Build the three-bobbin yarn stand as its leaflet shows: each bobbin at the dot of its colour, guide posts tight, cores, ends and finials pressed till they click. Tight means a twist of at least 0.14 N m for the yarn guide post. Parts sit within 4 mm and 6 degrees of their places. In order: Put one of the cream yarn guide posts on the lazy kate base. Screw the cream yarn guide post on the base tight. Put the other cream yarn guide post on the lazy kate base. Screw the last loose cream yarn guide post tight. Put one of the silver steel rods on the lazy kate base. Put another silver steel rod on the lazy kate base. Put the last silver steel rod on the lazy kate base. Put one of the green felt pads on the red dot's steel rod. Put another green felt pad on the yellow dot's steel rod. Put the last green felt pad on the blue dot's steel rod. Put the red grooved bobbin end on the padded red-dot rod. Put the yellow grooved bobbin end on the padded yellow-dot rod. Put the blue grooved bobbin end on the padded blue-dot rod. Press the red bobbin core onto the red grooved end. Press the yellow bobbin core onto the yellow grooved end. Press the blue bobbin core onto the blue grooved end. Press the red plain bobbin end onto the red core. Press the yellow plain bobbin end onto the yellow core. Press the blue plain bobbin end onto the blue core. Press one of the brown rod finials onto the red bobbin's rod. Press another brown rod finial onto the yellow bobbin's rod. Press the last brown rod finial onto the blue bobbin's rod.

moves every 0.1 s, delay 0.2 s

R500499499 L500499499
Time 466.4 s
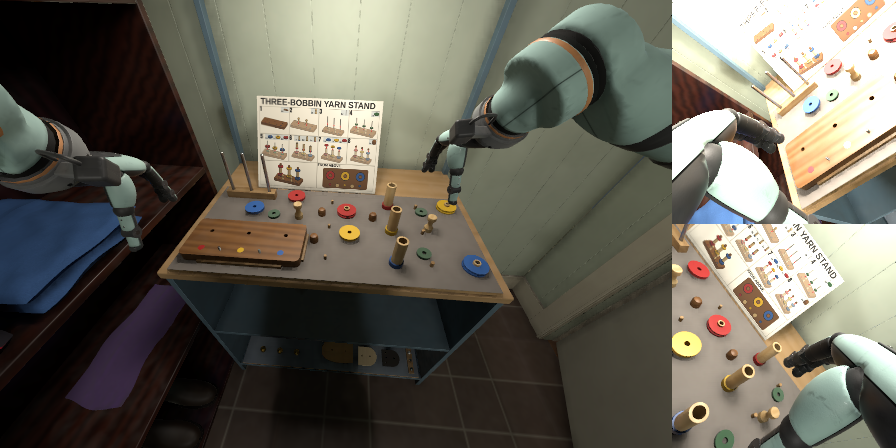C544 R542555334500600500489500599081t513490603i518589604m503589605e609530278 L433556309500600500510500401081t513510603i518411604m503410605e372533252 E494531

hold
L500499499
R500499499e500497500 Le500498500
R500500499e499493499 L500499499
Re500492498 Le500494498
Re500494499 Le500494498
Re500490498 Le500493497
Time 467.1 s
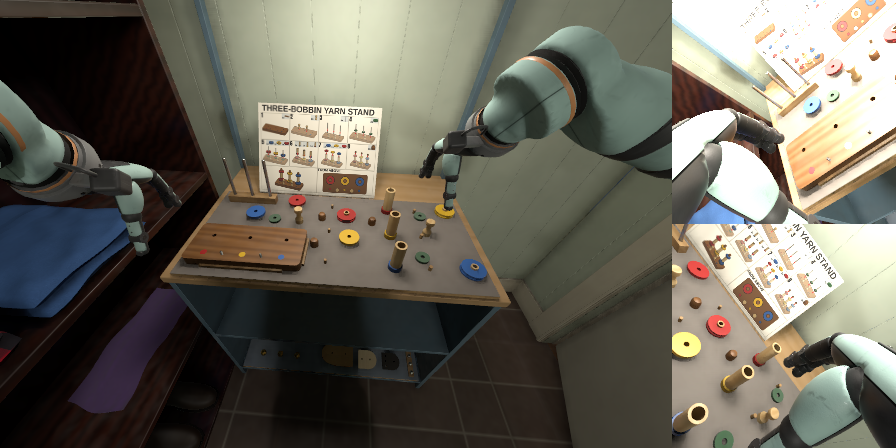C543 R541560336500600500489500599081t513490603i518589604m503589605e609532279 L433561312500600500511500401081t513510603i518411604m503410605e372535253 E494531

Re500489497 Le500493497
Re500489497 L500500499e501492497
Re499489498 Le501493497
Re499487497 Le500492496
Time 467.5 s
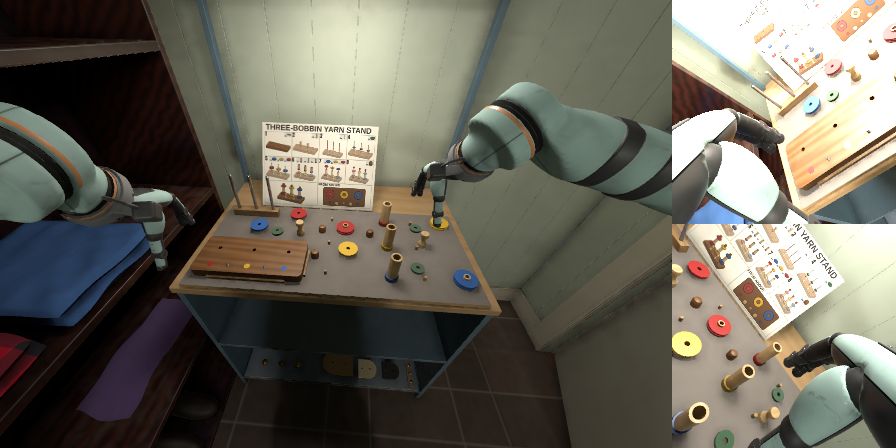C540 R540570342500600500489500599081t513490603i518589604m503589605e608537283 L432571317500600500511500401081t513510603i518411604m503410605e371542257 E494531

Re499489498 Le501492497
Re499491498 Le501493497
R500499499e499490498 Le501493497
Re499489498 Le502492497
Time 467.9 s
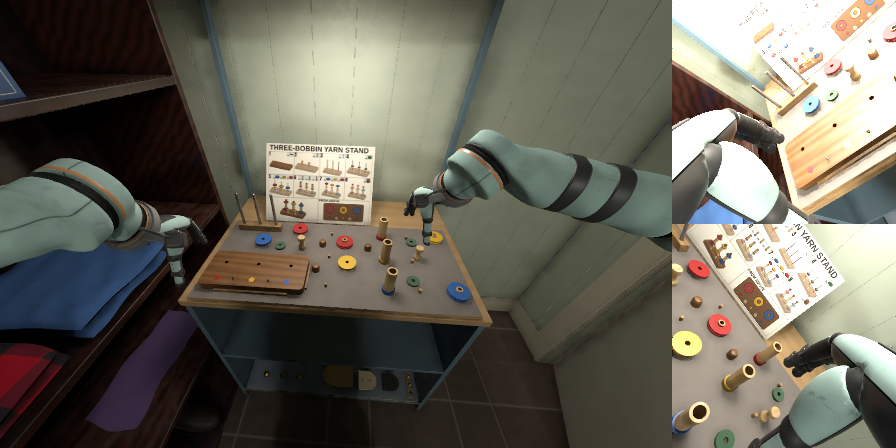C538 R540579347500600500489500599081t513490603i518589604m503589605e608541287 L432580322500600500511500401081t513510603i518411604m503410605e371547260 E494531

Re499490498 L500499498e502493497
R500498499e499491499 L500498498e501493497
Re499493499 Le501495499
Re499496500 Le501497499
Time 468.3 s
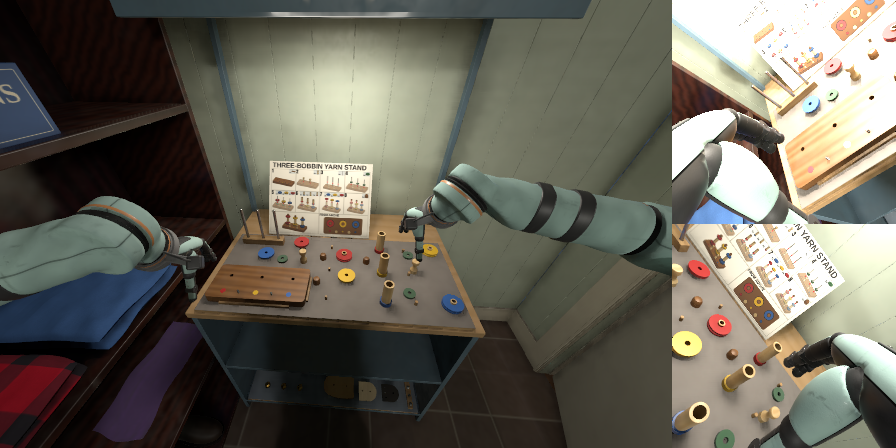C536 R539590352500600500489500599081t513490603i518589604m503589605e607547290 L431591326500600500511500401081t513510603i518411604m503410605e371554262 E494531

R500497499
Re499497500 L500497499e501498500
hold
hold
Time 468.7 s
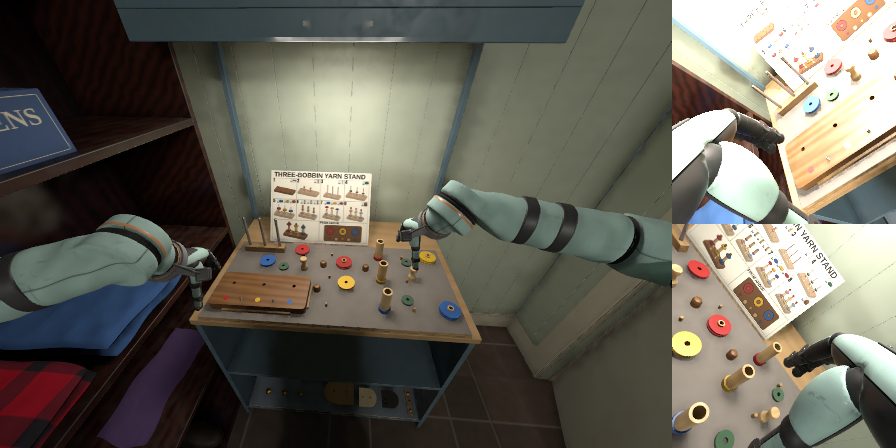C536 R539594353500600500489500599081t513490603i518589604m503589605e606549292 L431595328500600500511500401081t513510603i518411604m503410605e371556263 E494531

hold
L500498499
hold
hold
B499493500
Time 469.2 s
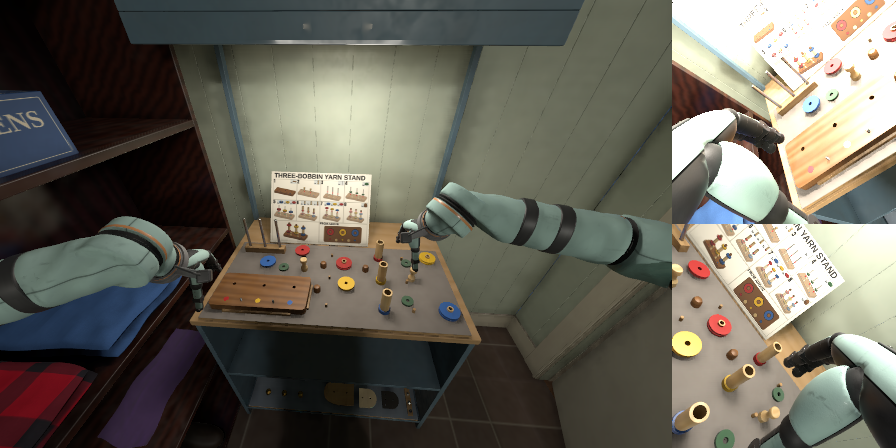C536 R539594353500600500489500599081t513490603i518589604m503589605e606549292 L431595328500600500511500401081t513510603i518411604m503410605e371557263 E494531

B496479500
B494468500
L511495498 B494467500
B495474500
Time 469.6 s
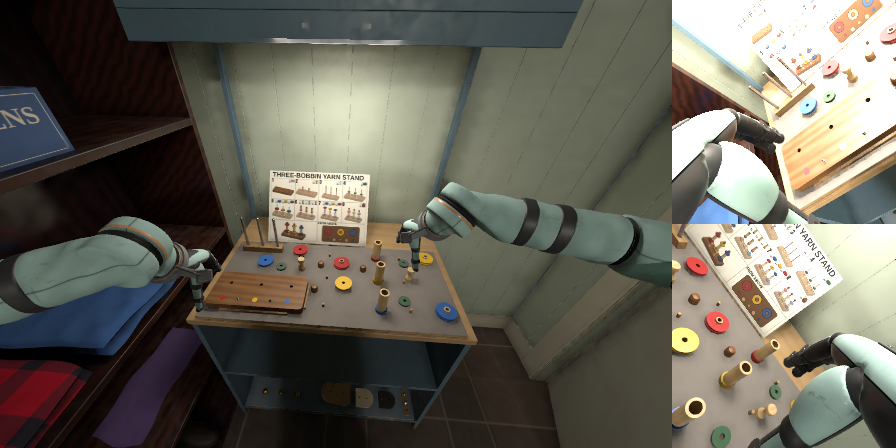C536 R540594353501600500489500599081t513490603i518589604m503589605e610549291 L432596328501600500511500401081t513510603i518411604m503410605e374557264 E494531

hold
hold
hold
hold
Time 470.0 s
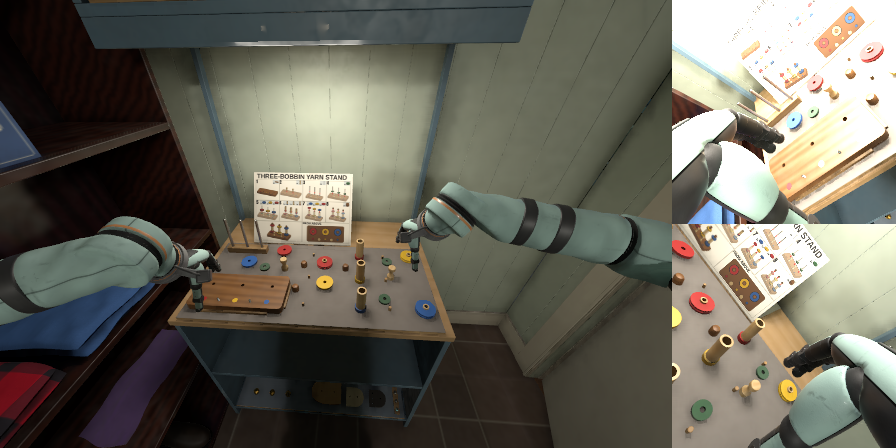C536 R537594353500600500489500599081t513490603i518589604m503589605e604549293 L429595328500600500511500401081t513510603i518411604m503410605e368557263 E493531

hold
hold
hold
hold
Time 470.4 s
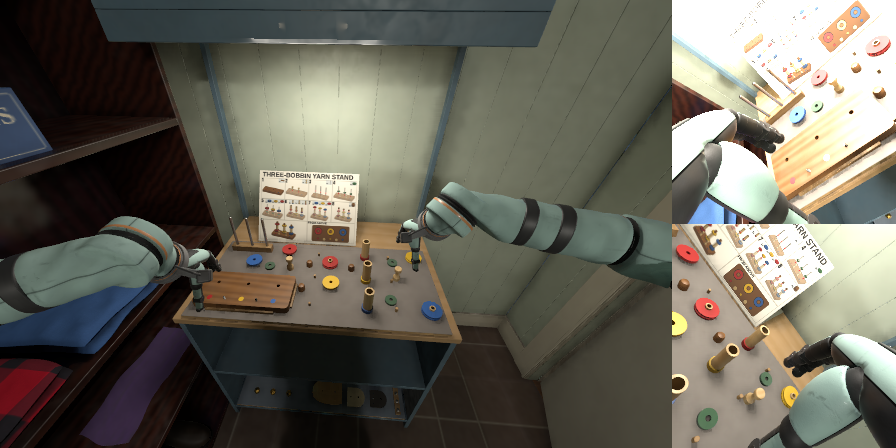C536 R539594353500600500489500599081t513490603i518589604m503589605e607549291 L431595328500600500511500401081t513510603i518411604m503410605e371557264 E494531

hold
L498500498500501499500
L511501493498505495500
L526502487496509491500
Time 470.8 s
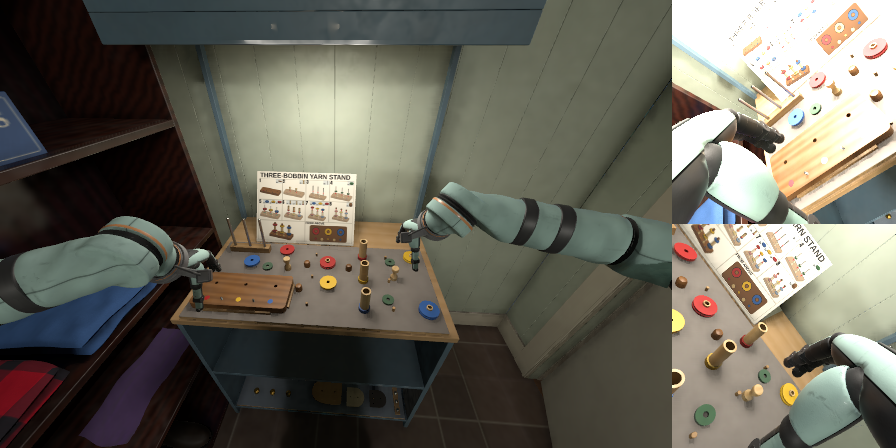C536 R539594353500600500489500599081t513490603i518589604m503589605e607549292 L432595328502600499509499400081t513510603i518411604m503410605e371557264 E494531

L534502484495511489500
L536502484494513488500
L535503484494513488500
L534504484494513487500
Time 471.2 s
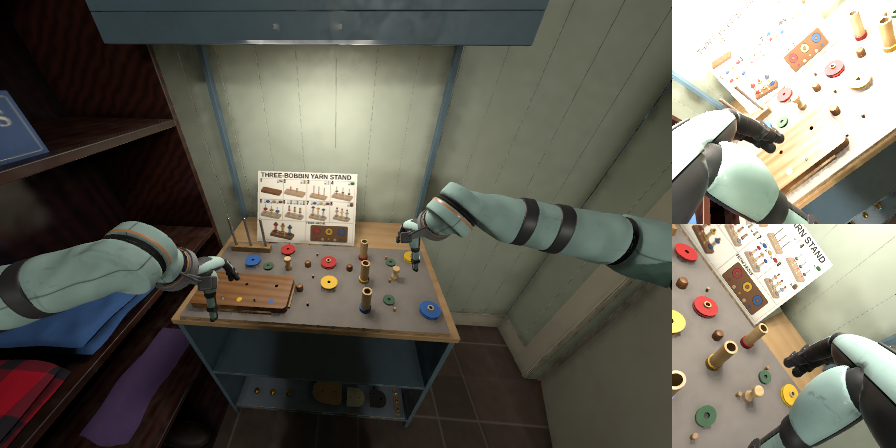C536 R539594353500600500489500599081t513490603i518589604m503589605e606549292 L447597321517598489491491401081t513510603i518411604m503410605e372560265 E494531

L534505483494513487500
L533504484494513487500
L531505484494513487500
L529507485494513488500
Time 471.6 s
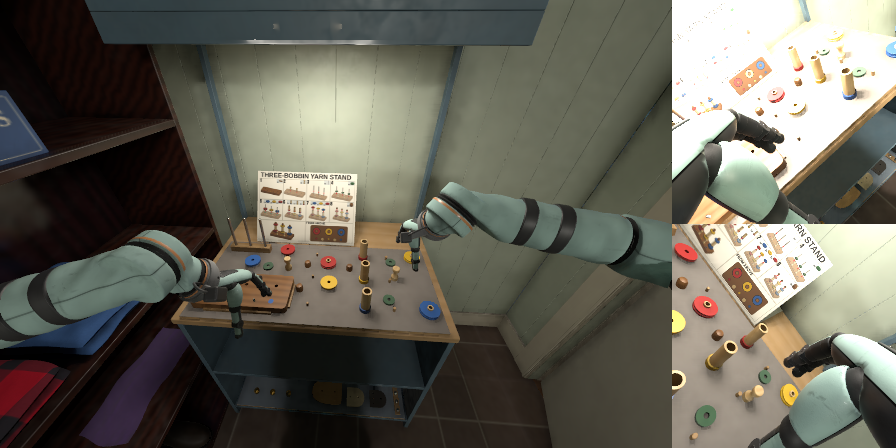C536 R539594353500600500489500599081t513490603i518589604m503589605e607549292 L461599314530593477471486405081t513510603i518411604m503410605e375567269 E494531

L524510486494513488500
L519514486494512488500e507530497
L515522482496509493500e507529495
L510531479498506499500e505525493
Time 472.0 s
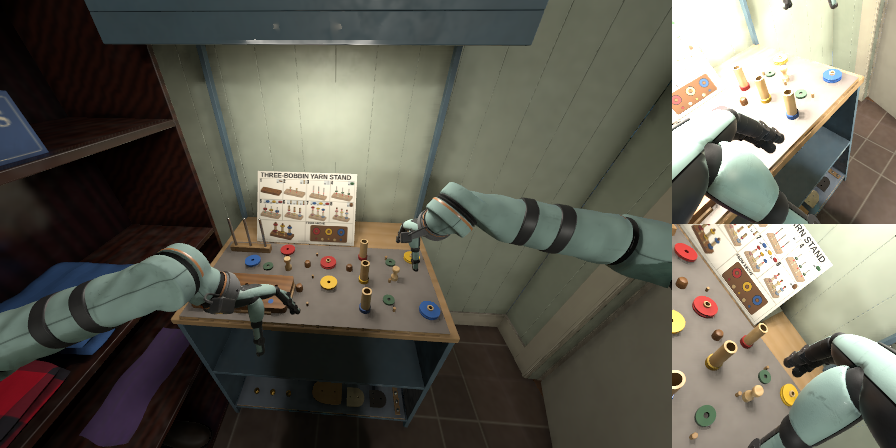C536 R539594353500600500489500599081t513490603i518589604m503589605e606549292 L472604308540583462451485414081t513510603i518411604m503410605e378578269 E494531

L500538479500503503500e500523487
L490543480501501506500e496521480
L484545481502500506500
L480545482502500506500
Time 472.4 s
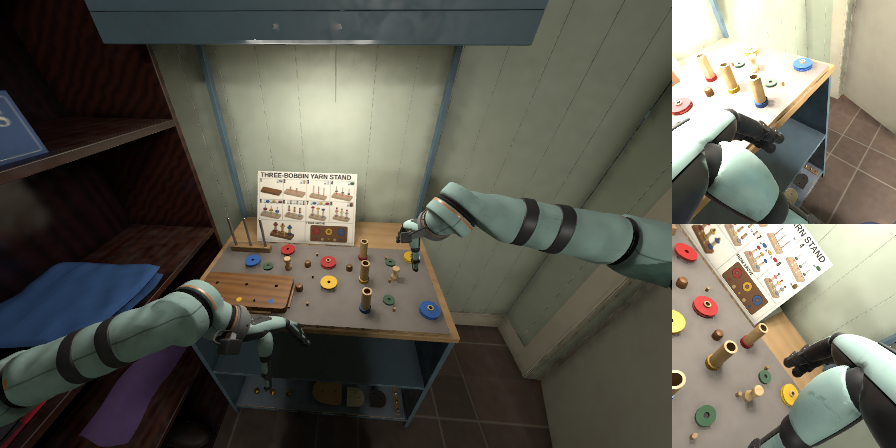C536 R539594353500600500489500599081t513490603i518589604m503589605e606549292 L472621299535584459446482417081t513510603i518411604m503410605e378588263 E494531

L478545482501500507500
L479544482502500507500
L479544481503499508500
L478543480502499509500
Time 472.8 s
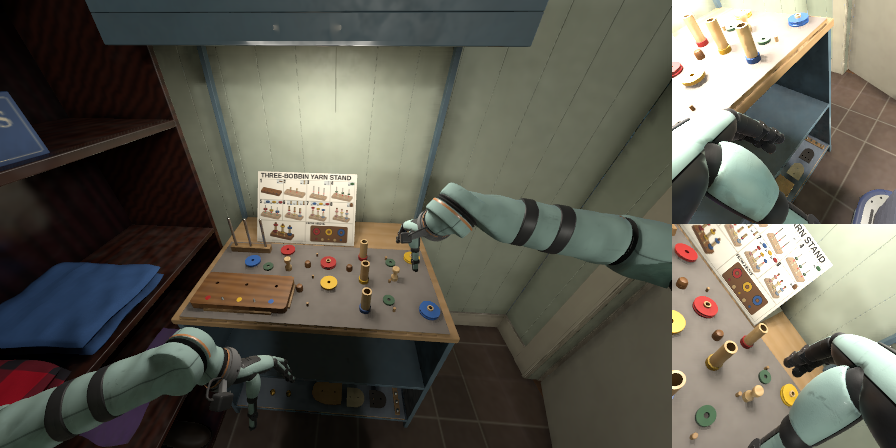C536 R539594353500600500489500599081t513490603i518589604m503589605e606549292 L463642292527588461448480417081t513510603i518411604m503410605e375595251 E494531

L478542480502499509500
L478542479503499508500
L479542478503499508500
L480542476503499509500
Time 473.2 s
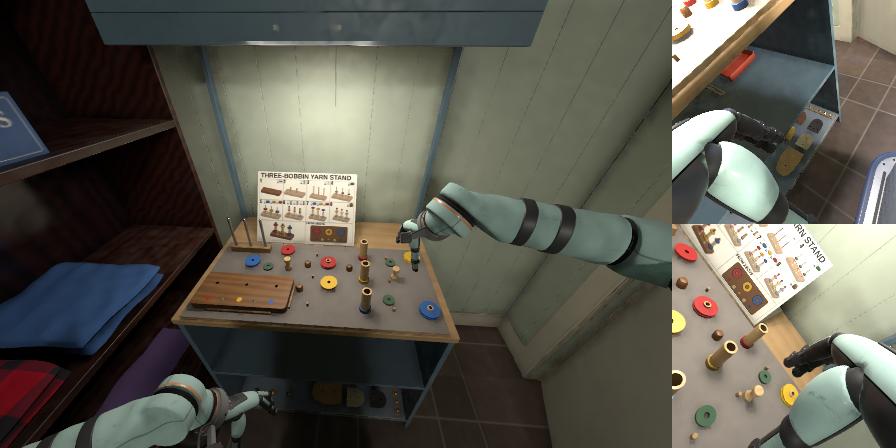C536 R539594353500600500489500599081t513490603i518589604m503589605e606549292 L453662283517592465453476415081t513510603i518411604m503410605e374600239 E494531

L480541474503498508500
L481540472503498508500
L482539470502499508500
L484538468502499507500
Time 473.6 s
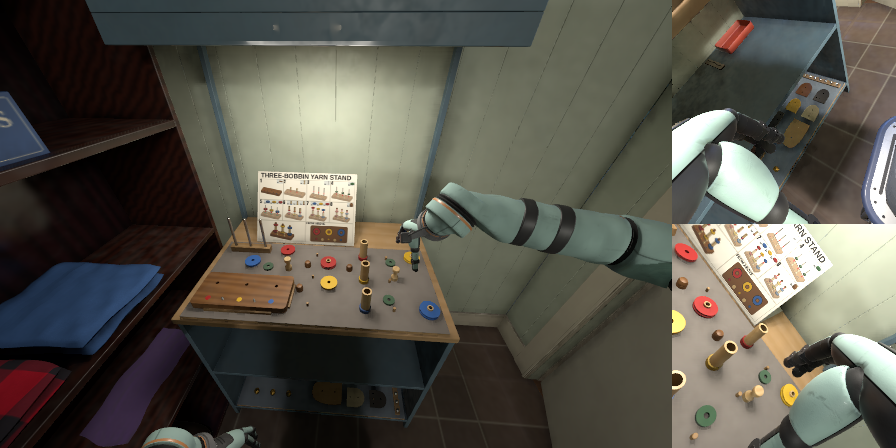C536 R539594353500600500489500599081t513490603i518589604m503589605e606549292 L444681272506595469458474413081t513510603i518411604m503410605e376605226 E494531

L485538467502498506500
L486538466502498507500
L489538465502499507500
L491539466502499506500
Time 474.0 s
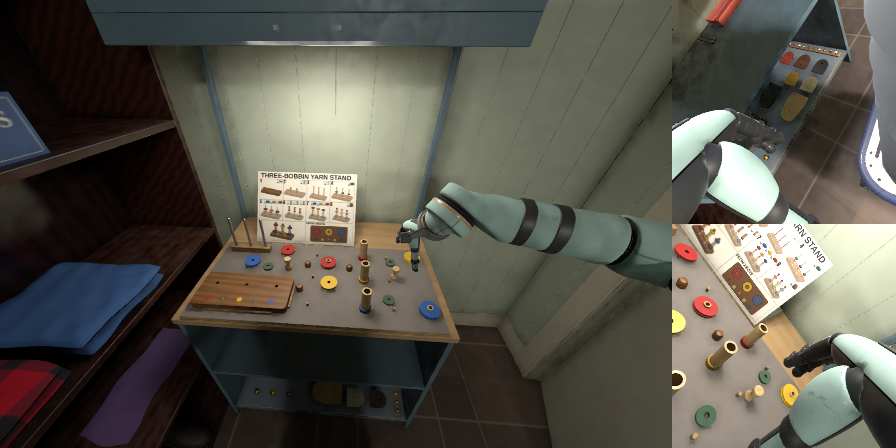C536 R539594354500600500489500599081t513490603i518589604m503589605e606549292 L436699258497596471462472412081t513510603i518411604m503410605e380610212 E494531

L493540468502499505500
L495541468
L497542469501500502500
L499542470
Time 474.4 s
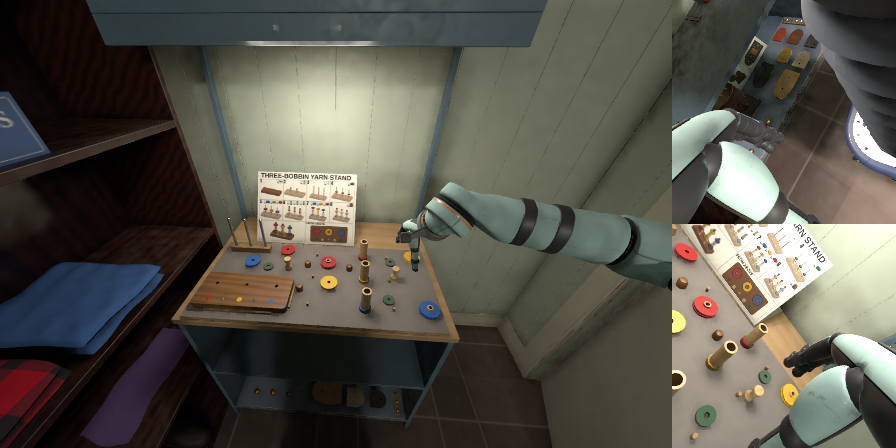C536 R539594354500600500489500599081t513490603i518589604m503589605e606549292 L433721242491596473465472411081t513510603i518411604m503410605e389616202 E494531

L501541472
L502540474
L502535477
L502529481
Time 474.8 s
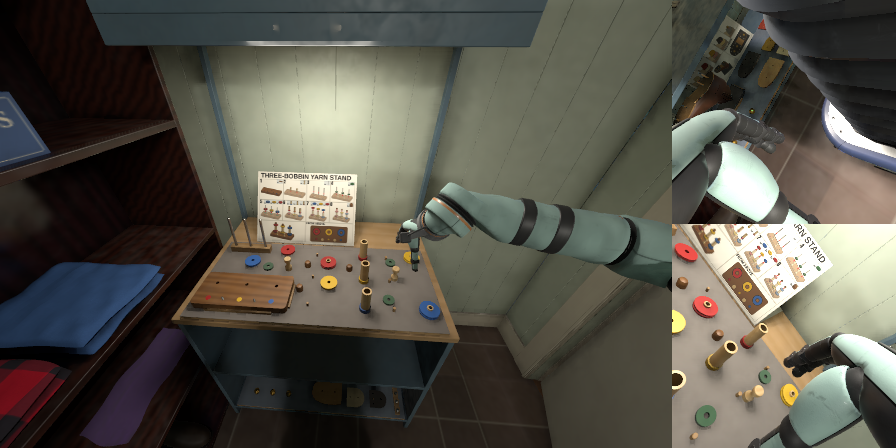C536 R539594354500600500489500599081t513490603i518589604m503589605e606549293 L433737232490596474465472410081t513510603i518411604m503410605e405624197 E494531

L501524484
L501518486
L502509490
hold
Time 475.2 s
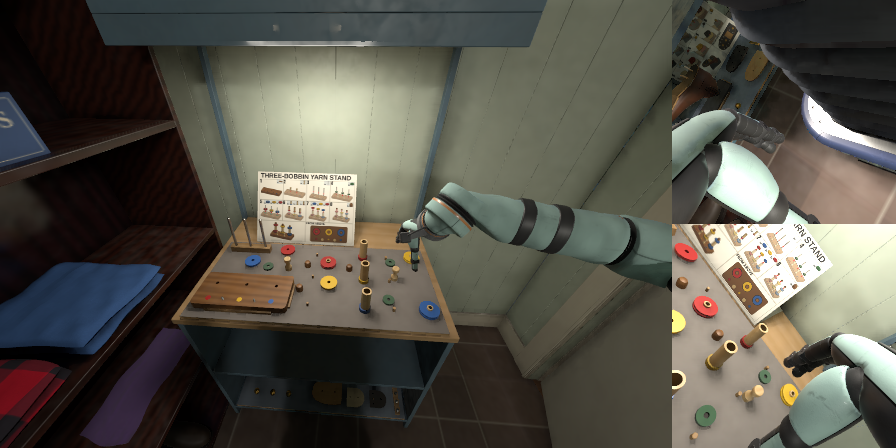C536 R539594354500600500489500599081t513490603i518589604m503589605e606549293 L433749225490596474465472410081t513510603i518411604m503410605e421630199 E494531

hold
L499499501500500500500
hold
hold
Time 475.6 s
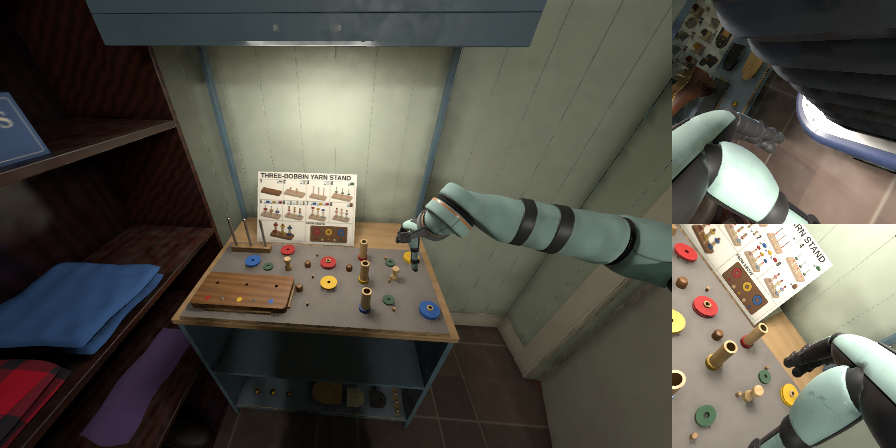C536 R539594354500600500489500599081t513490603i518589604m503589605e606549293 L434750224490596474465472410081t513510603i518411604m503410605e423630199 E494531

L500499499
hold
B502501502
B510507509
B520515520
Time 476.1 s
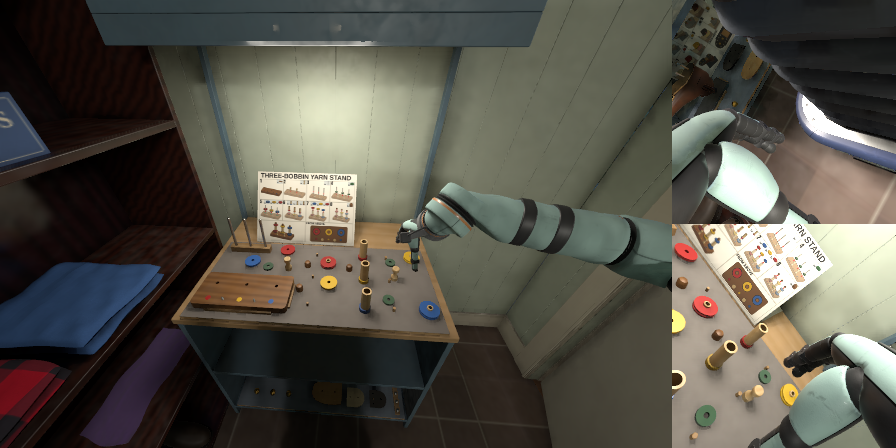C536 R539594354500600500489500599081t513490603i518589604m503589605e606549293 L434750224490596474465472410081t513510603i518411604m503410605e423631199 E494531

B528523529
B536530537
B543535544
B546538547
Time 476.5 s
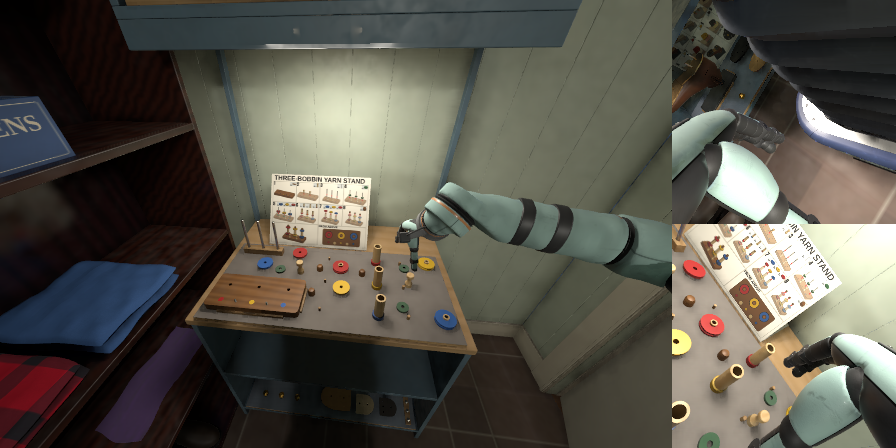C535 R538594354500600500489500599081t513490603i518589604m503589605e600550299 L432750225490596474466472410081t513510603i518411604m503410605e419631201 E493531

L500499500 B547539548
B546538548
B543536545
B538532540
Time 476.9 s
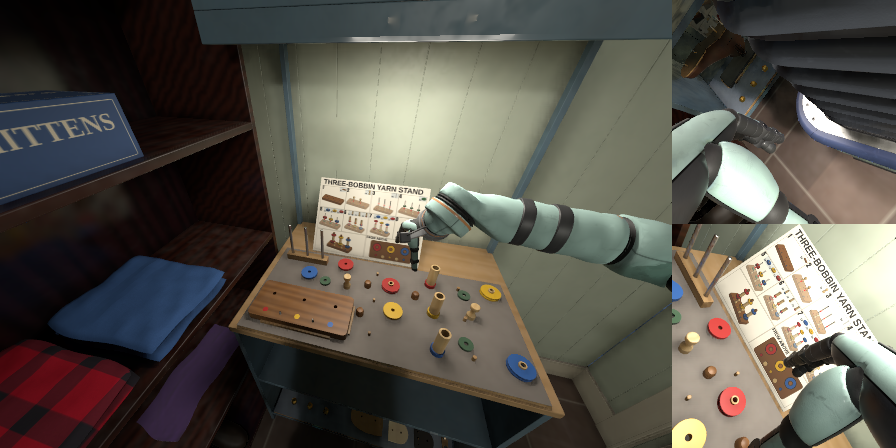C536 R539595353500600500489500599081t513490603i518589604m503589605e606549292 L434750223490596473465472411081t513510603i518411604m503410605e423630198 E494531

B531525532
B523518523
B512510513
hold
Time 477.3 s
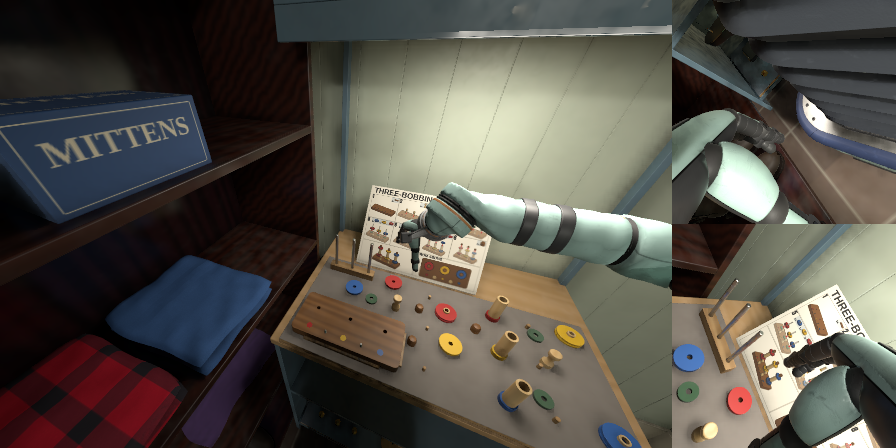C536 R539594353501600499489501599081t513490603i518589604m503589605e607549292 L435750222491596473465472411081t513510603i518411604m503410605e424630197 E494531

hold
hold
hold
hold
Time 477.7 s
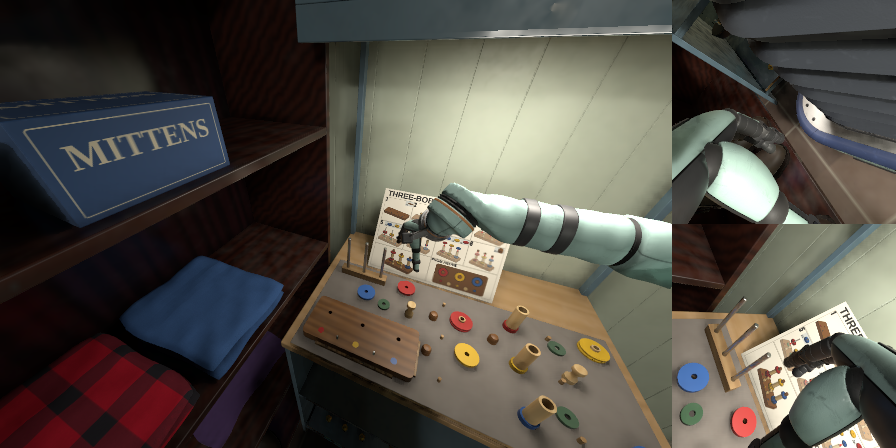C535 R539594353500600500489500599081t513490603i518589604m503589605e606549293 L434750224490596474465472410081t513510603i518411604m503410605e423630199 E494531

hold
hold
hold
hold
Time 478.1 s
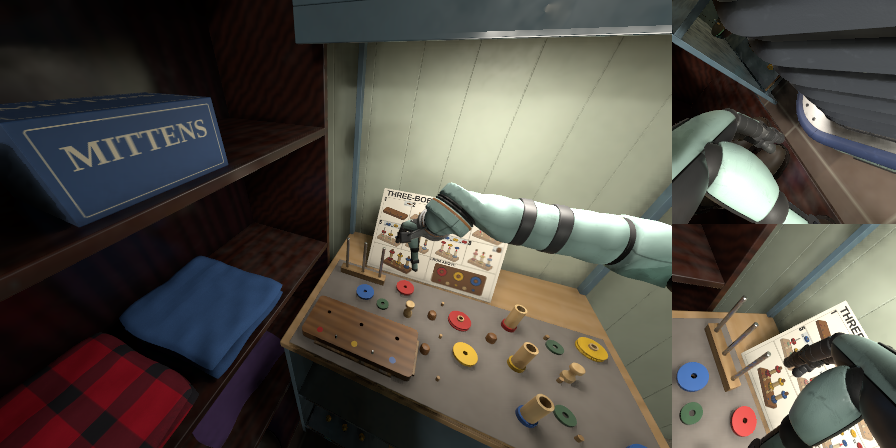C536 R539595354500600500489500599081t513490603i518589604m503589605e606549292 L434750223490596474465472411081t513510603i518411604m503410605e423630198 E494531

hold
E493504
E471517
E440535
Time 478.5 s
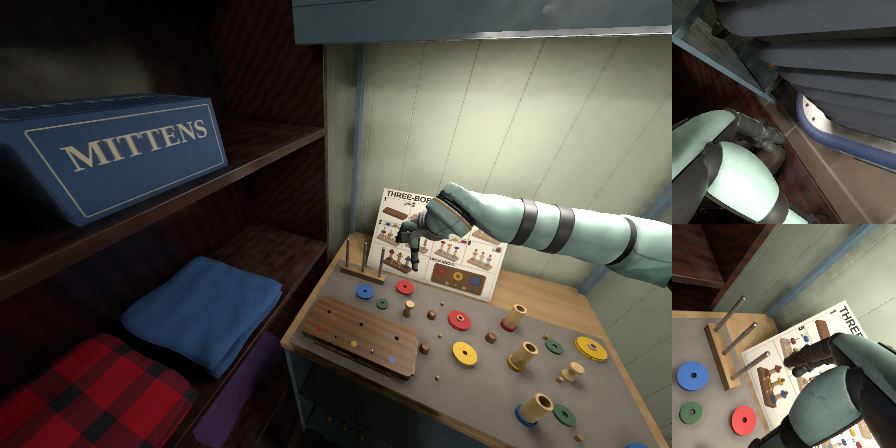C536 R538594354500600500488500599081t513490603i518589604m503589605e605549293 L434750223490596474466472410081t513510603i518411604m503410605e423630198 E493531

E413550
E404556
E417549
E447531
